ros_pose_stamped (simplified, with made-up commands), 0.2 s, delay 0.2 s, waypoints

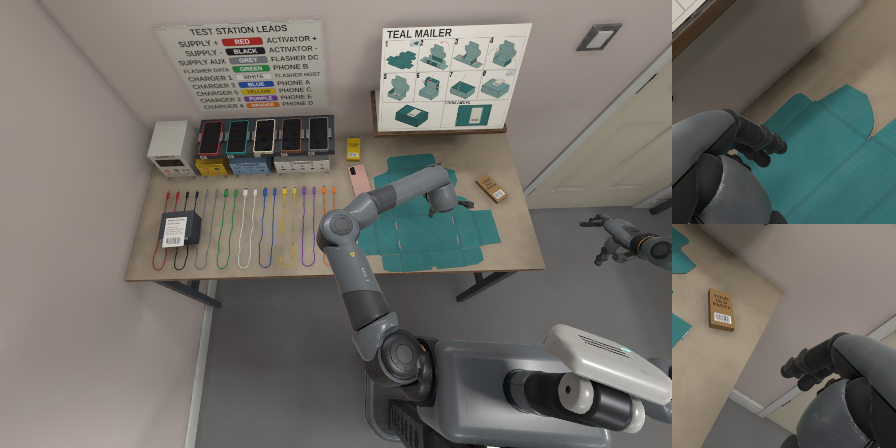R 444 -393 1047, 0 0 -100, 100 0 0, 96, tips 17 -13 122, 29 106 123, 6 107 125, -18 107 121. L 621 45 954, 0 0 -100, -100 0 0, 96, tips 17 13 122, 29 -106 123, 6 -107 125, -18 -107 121. Base. Camera 71 307 1940, 40 6 -91, 6 -100 -3
right_pose: {position: {x: 0.4436, y: -0.3932, z: 1.0466}, orientation: {x: 0.707, y: 0.707, z: -0.001, w: 0.000}}
right_gripper: {position: 0.0960}
right_thumb: {thumb_x: 0.0168, thumb_y: -0.0127, thumb_z: 0.1219}
right_index: {index_x: 0.0291, index_y: 0.1060, index_z: 0.1235}
right_middle: {middle_x: 0.0056, middle_y: 0.1070, middle_z: 0.1246}
right_ring: {ring_x: -0.0180, ring_y: 0.1068, ring_z: 0.1211}
left_pose: {position: {x: 0.6207, y: 0.0453, z: 0.9537}, orientation: {x: 0.707, y: -0.707, z: 0.000, w: 0.001}}
left_gripper: {position: 0.0960}
left_thumb: {thumb_x: 0.0168, thumb_y: 0.0126, thumb_z: 0.1220}
left_index: {index_x: 0.0291, index_y: -0.1060, index_z: 0.1235}
left_middle: {middle_x: 0.0056, middle_y: -0.1069, middle_z: 0.1246}
left_ring: {ring_x: -0.0180, ring_y: -0.1070, ring_z: 0.1210}
base: {forward: 0.0000, left: 0.0000, turn_left: 0.000}

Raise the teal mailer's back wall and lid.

right_pose: {position: {x: 0.4440, y: -0.3942, z: 1.0467}, orientation: {x: 0.707, y: 0.707, z: 0.000, w: 0.000}}
left_pose: {position: {x: 0.6209, y: 0.0438, z: 0.9535}, orientation: {x: 0.707, y: -0.707, z: 0.000, w: 0.000}}
base: {forward: -0.0037, left: -0.0001, turn_left: 0.079}
